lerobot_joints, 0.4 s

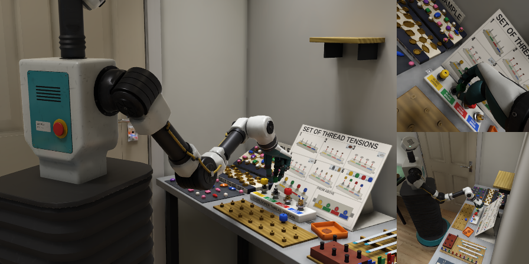R joints 36 7 76 -1 -75 11, 620 -309 105, -1 0 -100, 97 -23 -1, 18, tips 15 30 125, 24 63 125, 6 64 126, -10 42 58, -22 41 52. Torso joints 422. Base. Camera -954 -916 617, 85 49 -20, 50 -87 -1
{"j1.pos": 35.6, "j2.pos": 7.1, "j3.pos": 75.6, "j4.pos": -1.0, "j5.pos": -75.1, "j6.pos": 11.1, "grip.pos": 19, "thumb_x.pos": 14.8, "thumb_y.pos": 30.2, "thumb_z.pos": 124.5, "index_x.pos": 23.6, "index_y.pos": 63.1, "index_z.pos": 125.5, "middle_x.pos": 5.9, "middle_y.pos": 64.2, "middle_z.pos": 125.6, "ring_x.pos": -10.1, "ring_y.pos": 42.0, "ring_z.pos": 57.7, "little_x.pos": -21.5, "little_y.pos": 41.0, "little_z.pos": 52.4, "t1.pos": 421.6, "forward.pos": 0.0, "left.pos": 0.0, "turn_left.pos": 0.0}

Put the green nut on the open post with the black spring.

{"j1.pos": 35.6, "j2.pos": 9.0, "j3.pos": 74.3, "j4.pos": 4.0, "j5.pos": -73.0, "j6.pos": 5.6, "grip.pos": 3, "thumb_x.pos": 14.9, "thumb_y.pos": 41.2, "thumb_z.pos": 121.5, "index_x.pos": 23.6, "index_y.pos": 58.1, "index_z.pos": 124.4, "middle_x.pos": 5.9, "middle_y.pos": 58.2, "middle_z.pos": 123.6, "ring_x.pos": -10.1, "ring_y.pos": 43.1, "ring_z.pos": 56.1, "little_x.pos": -21.8, "little_y.pos": 41.8, "little_z.pos": 50.7, "t1.pos": 421.6, "forward.pos": 0.1, "left.pos": 0.0, "turn_left.pos": 0.0}
